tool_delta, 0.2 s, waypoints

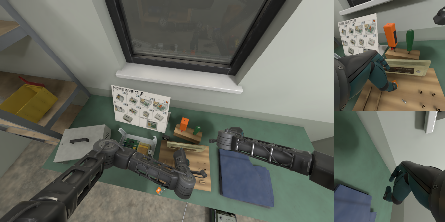R 418 655 193, 60 75 -29, 43 0 90, 8, tips 18 30 107, 18 63 108, 6 43 74, -10 40 66. L 106 695 107, 32 94 13, 36 0 -93, 32, tips 15 -14 125, 15 -79 125, 6 -43 74, -10 -40 66. Base. Head 11 59. Camera 826, 0 86 52, 100 0 0

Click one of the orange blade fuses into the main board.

R500500500500500500501t500500500i500500500m500500500r500500500 L498499509500500500499t500500500i500500500m500500500r500500500 B500500500 E500500
